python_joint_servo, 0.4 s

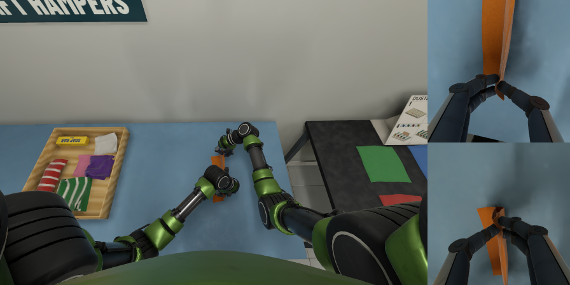R joints -9 12 75 48 -81 93, 529 -51 76, 0 14 -99, 0 -99 -14, 0, tips 0 -6 142, 12 7 145, -12 7 145. L joints -45 -8 101 23 -71 131, 317 -48 74, 0 15 -99, -1 -99 -15, 0, tips 0 6 142, 12 -8 145, -12 -9 145. Torso joints 761. Base. Head 0 60. Camera 100 0 950, 49 0 -87, 0 -100 0
right.servo_j([-0.151, 0.202, 1.315, 0.842, -1.420, 1.631])
right.gripper.move(0.000)
right.move_thumb(0.000, -0.006, 0.142)
right.move_index(0.012, 0.007, 0.145)
right.move_middle(-0.012, 0.007, 0.145)
left.servo_j([-0.778, -0.136, 1.756, 0.406, -1.242, 2.285])
left.gripper.move(0.000)
left.move_thumb(0.000, 0.006, 0.142)
left.move_index(0.012, -0.008, 0.145)
left.move_middle(-0.012, -0.009, 0.145)
torso.move(0.761)
base.move(0.000, 0.000, 0.000)
head.move(-0.001, 1.052)

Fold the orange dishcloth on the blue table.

right.servo_j([-0.038, 0.209, 1.209, 0.937, -1.445, 1.469])
right.move_thumb(0.000, -0.001, 0.140)
right.move_index(0.012, 0.004, 0.143)
right.move_middle(-0.012, 0.003, 0.143)
left.servo_j([-0.880, -0.032, 1.588, 0.317, -1.201, 2.383])
left.move_thumb(0.000, 0.001, 0.140)
left.move_index(0.012, -0.003, 0.143)
left.move_middle(-0.012, -0.003, 0.143)
head.move(-0.002, 1.051)
